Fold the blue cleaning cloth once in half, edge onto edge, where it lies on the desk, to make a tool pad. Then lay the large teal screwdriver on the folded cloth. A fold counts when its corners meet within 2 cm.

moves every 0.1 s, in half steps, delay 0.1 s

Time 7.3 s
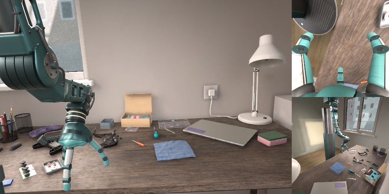C512 R441587394500600500512500599148t500416653i573542653m427542653e440503352

hold
R513496506504496499500t500506500i495497500m505497500
R531488514508488499500t500512500i490494500m510494500
R551478522514478497500t500511500i490494500m510494500
R566472529516472492500t500509500i491495500m509495500
R574468535515470488500t500506500i491495500m509495500
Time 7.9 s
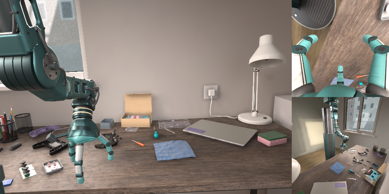C512 R451583399502600509498491600125t500429653i561535653m439535653e441503349

R575464537514468486500t500505500i491495500m509495500
R575462537512468485500t500505500i491495500m509495500
R577460536511468483500t500507500i491495500m509495500
R577456538508468482500t500508500i491495500m509495500
R577454538506466481500t500508500i490494500m510494500
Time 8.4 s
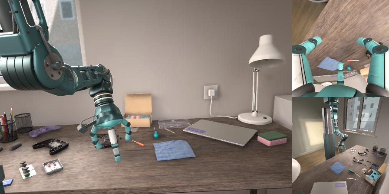C512 R472572409510597521467483593098t500439653i548528653m452528653e444503350

R576450539501466480500t500508500i490494500m510494500
R575448537500468481500t500508500i490494500m510494500
R576444539498468482500t500508500i495497500m505497500
R573442537496466482500t500509500i496498500m504498500
R572436536494466483500t500507500i499499500
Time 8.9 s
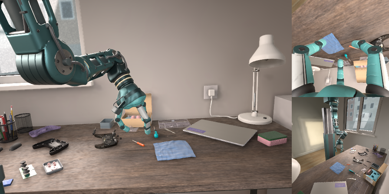C512 R493557419518595525437492577072t500452653i537521653m463521653e448501357

R572434534493466486500t500507498i489493497m511493497
R570432534489466487500t500502500i499499500m501499500
R568430535488466490500t500504499i496498499m503498499
R563428533487466492500t500502501i504502501m496503501
R560424531487466492500
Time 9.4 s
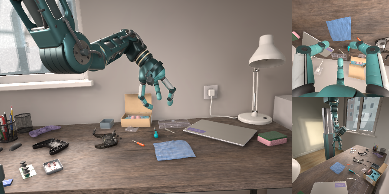C512 R512539428520595522415506553060t500459652i532518652m468518652e457495367

R560422530485466495500
R554422527484468497500
R552420526483468500500
R549420525484466502500
R547420524482466504500
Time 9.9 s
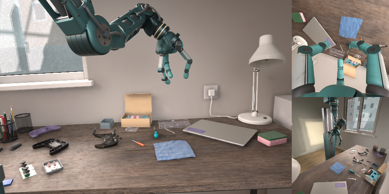C512 R527517436516598513403513523063t500459653i534520653m466520653e468485379

R544420522483468506500
R538426518484470508500
R531436514486474509500
R521450512490482508500
R516464509493486505500
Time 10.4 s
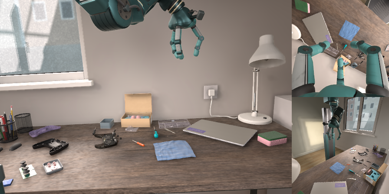C512 R537499440507600502400507496063t500459653i534520653m466520653e480469389

R510478505496492501500
R503490503498496501500
hold
hold
hold
R500504500
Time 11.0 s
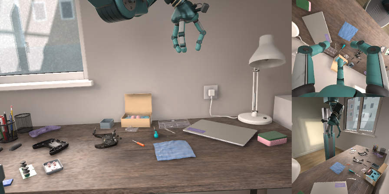C512 R538496441505600500400505492063t500459653i534520653m466520653e481466390

R500508500e500508500
R499514498e500516500
R500520500e500522500
R500528500e500528500
R500536500e500536500
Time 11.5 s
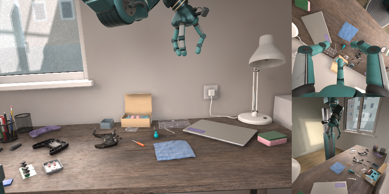C512 R538501441506600500400506492063t500459653i534520653m466520653e481470390

R500542500e500542500
R500546500e500544500
R500552500e499546498
R500550500e499546498
R498546501e499544498
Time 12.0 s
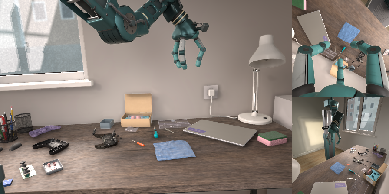C512 R538514441505600500400505492063t500459653i534520653m466520653e481483390

R498540501e500542500
R500540500e500542500
R500542500e500542500
R500542500e500542500
R500544500e500544500
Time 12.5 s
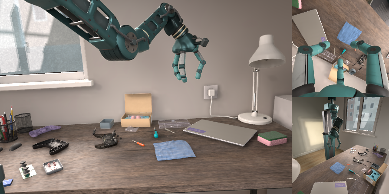C512 R538525441506600500400506492063t500459653i534520653m466520653e481494390

R500544500e500544500
R500542500e500542500
R500538500e500540500
R499538498e500542500
R500542500e500542500
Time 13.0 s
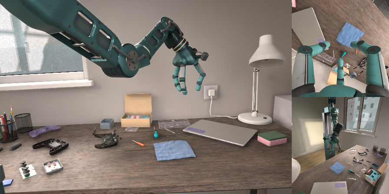C512 R538537441506600500400506492063t500459653i534520653m466520653e481506390

R500542500e500542500
R500544500e500542500
R500542500e500542500
R500540500e500542500
R500540500e500542500
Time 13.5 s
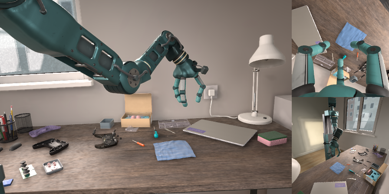C512 R538548441506600500400506492063t500459653i534520653m466520653e481517390

R500540500e500542500
R500542500e500544500
R500542500e500544500
R500544500e500544500
R498546501e499544498
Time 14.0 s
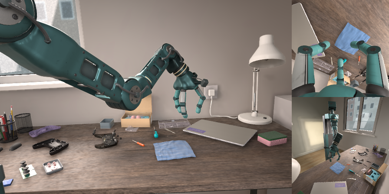C512 R538560441506600500400506492063t500459653i534520653m466520653e481529390

R498544501e499544498
R500540500e500542500
R500540500e500542500
R500542500e500542500
R500544500e500544500
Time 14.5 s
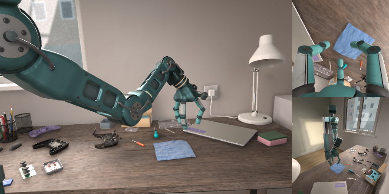C512 R538572441506600500400506492063t500459653i534520653m466520653e481540390

R500544500e500544500
R500544500e500544500
R499540498e500542500
R499536498e500540500
R500528500e503536501
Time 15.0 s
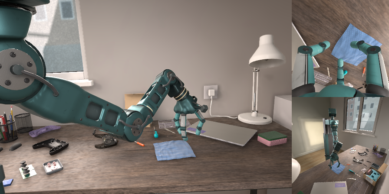C512 R538583440506600500400506492063t500459653i534520653m466520653e481552390

R500522500e503526501
R500514500e501516502
hold
hold
hold
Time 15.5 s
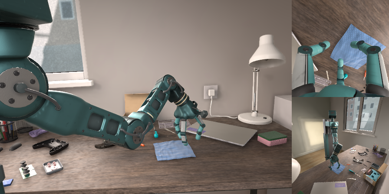C512 R538586440506600500400506492063t500459653i534520653m466520653e481556390

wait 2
R498516501
R494534500
R492542501
R494536502
R498524501
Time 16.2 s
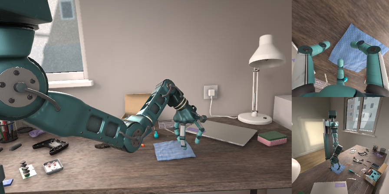C512 R537593441505600500400505492063t500459653i534520653m466520653e480559389

R499512498
R499504498
R500506500
Ri501501500
R500508500
hold
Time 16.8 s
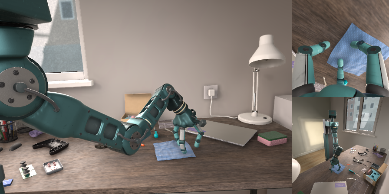C512 R537595441506600500400506492064t500459653i534520652m465520652e479560388

Rm499501500
hold
Ri502501501
Ri496498501m503498501
Ri493496501m508496501
Rm507496500
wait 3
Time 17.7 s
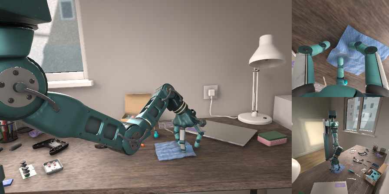C512 R536595441505600500400505492054t500459653i528516652m472516652e480560388

hold
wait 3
Rt500515500
Rt500508503
Rt500509503
Rt500511501
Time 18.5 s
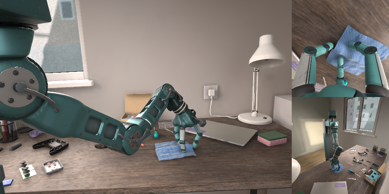C512 R536595441506600500400506492047t500469655i528516652m472516652e479560388

Rt500514499
Rt500516497
Rt500516496
hold
hold
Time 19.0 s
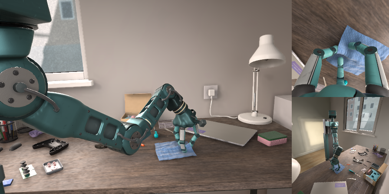C512 R536595441506600500400506492032t500492652i528516652m472516652e479560388

hold
Ri502501500m498501500
Ri509505500m491505500
hold
hold
hold
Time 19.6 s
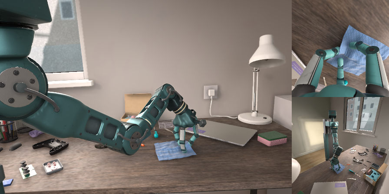C512 R537595441506600500400506492038t500494651i533519652m467519652e480560388

hold
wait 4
R497500499500500506500
R495500498500500513500
R496500499499500509500
hold
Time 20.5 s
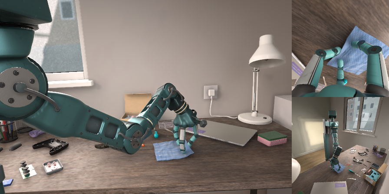C512 R536595440500600500400500492043t500494651i536521652m464521652e481558389

hold
hold
Rt500498501i505503500m503498500
Ri516509500m506496502
Ri516509500m507496502
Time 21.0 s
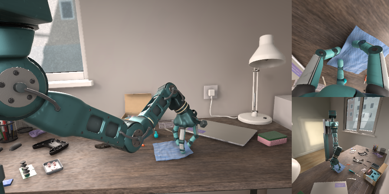C512 R536595441500600500400500492047t500492652i542524653m466520653e481558389

Ri516509500m507496502
Ri516509497m509495500
Ri514508497m510494499
Ri511506498m511494498
Ri507504499m511494498
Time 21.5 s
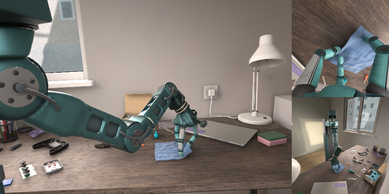C512 R536595441500600500400500492055t500492652i565538650m478513653e481558389

Ri505503500m510494498
Ri505503500m510494498
Ri505503500m510494497
Ri505503499m511494496
Ri505503499m509495496
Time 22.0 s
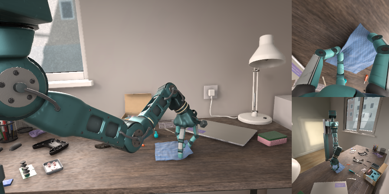C512 R536595441500600500400500492052t500491652i573542650m492505651e481558389

Ri506503498
Ri505503499
R497498499501498497500i505503498
R489492500500492489500i505503498
R478488499498484482500
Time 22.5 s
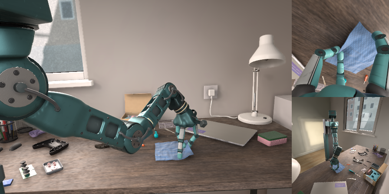C512 R535594441503600500401503489057t500490653i581547648m493504650e479560388

R470484498498478475500
R465480498497476474500
R463480496494476472500
R461482497494476472500
R459484498492476473500
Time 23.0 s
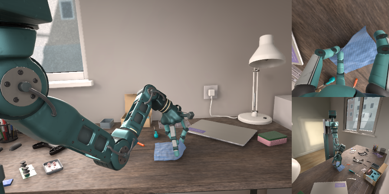C512 R526589440528596500409526468059t500490653i583548647m494504650e467571384

R453486498492476471500
R446492498490478472500
R441502496489480474500
R439510496489482476500
R441518496491486482500
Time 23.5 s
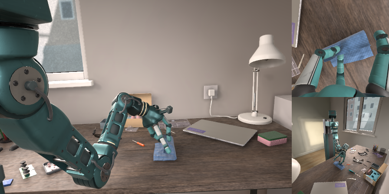C512 R512588439551586500427543447059t500490653i583548647m494504650e453581377

R450522497496492489500
R461520497498496494500
R470516498497498497500
R478512499
hold
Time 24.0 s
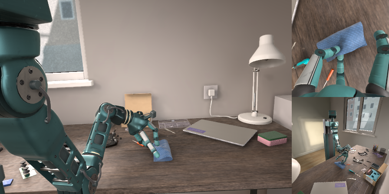C512 R502592439557582499432546443059t500490653i583548647m494504650e447585372

R498502501
hold
hold
R503500503500510500500
R508500505500520500500
R511500507500526500500
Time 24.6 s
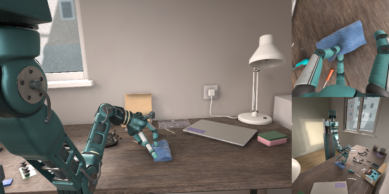C512 R503592439556583495428546448059t500490653i583548647m494504650e447583375

R511498507500524500500
R506498504500514500500
hold
hold
Rt500491499m494503502
Rt500492498
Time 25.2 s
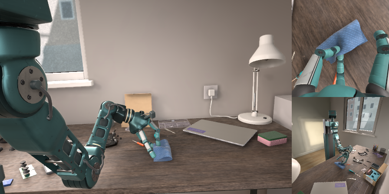C512 R504592440555583489422546456059t500490653i583548647m494504650e448580380

Rt500492498
Rt500488500
Rt500485501
Rt500484501
Rt500486501
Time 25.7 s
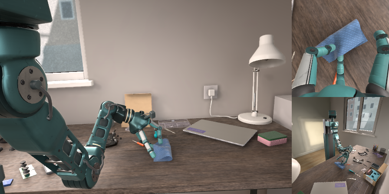C512 R504592440555583489423546456076t500470652i583548647m488507652e448580380

hold
hold
hold
hold
R487498500t500506500i485491506m483510501
R475492501503502501500i480488506
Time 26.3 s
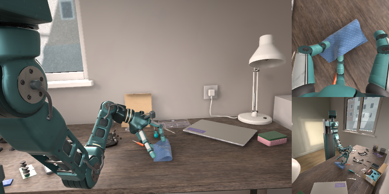C512 R504592440555583489423546456084t500459653i583548647m488507652e447580380

R470484505504504505500t500506499i482489504m486508500
R472476512506506511500t500503500i487493501
R486472526509510520500i489494500
R500472542511512526500i489494500
R510478552514514527500i489494500
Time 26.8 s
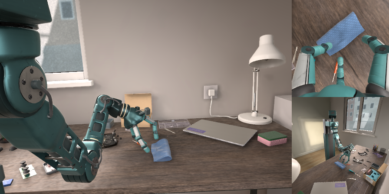C512 R498587444545589491416540464072t500467653i557533652m472516652e448574388

R511486555515514529500i489494500
R514492557515514529500i489494500
R514494557515514529500i489494500
R514496557516514528500i489494500
R517496558516514526500i490494500
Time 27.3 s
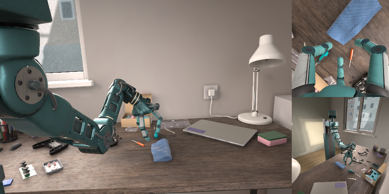C512 R500584460520598499404519480059t500467653i541524652m472516652e458558400

R515496558516514526500i490494500
R514496557516512526500t500503499i498499499m503498499
R512498551513512525500t500506498i496498499m507496498
R511498543511510519500t500499500i497498500m499500500
R509498531509508514500
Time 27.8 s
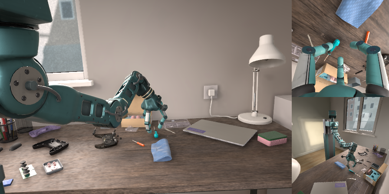C512 R504584475497599511400497494047t500470651i532518652m475514651e467539407

R504500522506506511500
R502500512505502507500t500499500
hold
hold
hold
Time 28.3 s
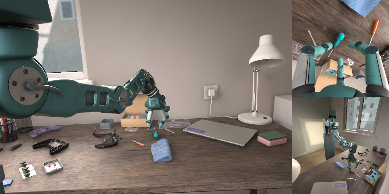C512 R505584479490598516401491496050t500467652i529517652m472516652e469534408

R499518498497498499500
R501536497497498497500
R502544499497498497500
R500542500
R500532500499498498500
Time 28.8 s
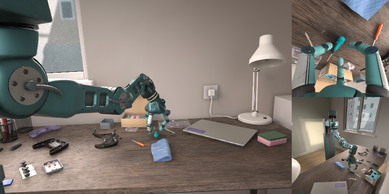C512 R505591478491599513400492495050t500467652i529517652m472516652e468535408

R500522500
hold
R500502500
hold
hold
Rt500505500i496498500m504498500
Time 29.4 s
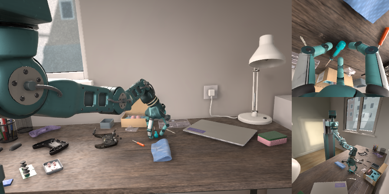C512 R505594478492599513400493494050t500467652i529517652m472516652e468535408

Rt500511500i491495500m509495500
Rt500511500i490495500m510494500
Rt500511500i490494500m510494500
Rt500505500i495497500m504498500
Rt500501499i499499499
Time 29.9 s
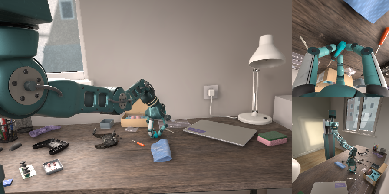C512 R505594478492599513400493494028t500478653i520512653m481511653e468535408

Rt500504497i495497497m505497497
Rt500508496i491495495m509495495
Rt500509496i490494495m510494494
Ri492495497m509495496
Ri494496498
